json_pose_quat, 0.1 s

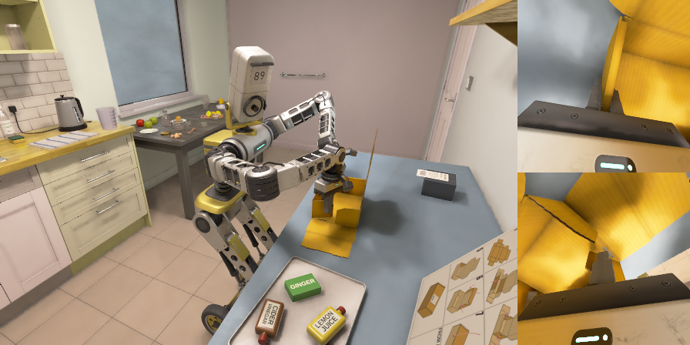R 432 -124 903, -1 0 -100, -45 -89 1, 0. L 458 113 878, 47 1 -88, 3 -100 0, 9. Base. Camera 584 -982 1434, -40 82 -42, 90 43 -2
{"right": {"position": [0.432, -0.124, 0.903], "rotation": [0.003, 0.972, -0.234, -0.003], "gripper": 0.000}, "left": {"position": [0.458, 0.113, 0.878], "rotation": [0.003, -0.970, -0.012, -0.242], "gripper": 0.009}, "base": [0.000, 0.000, 0.000]}

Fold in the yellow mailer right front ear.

{"right": {"position": [0.420, -0.096, 0.898], "rotation": [0.001, 0.988, -0.155, -0.001]}, "left": {"position": [0.458, 0.114, 0.869], "rotation": [0.003, -0.970, -0.011, -0.241], "gripper": 0.004}}
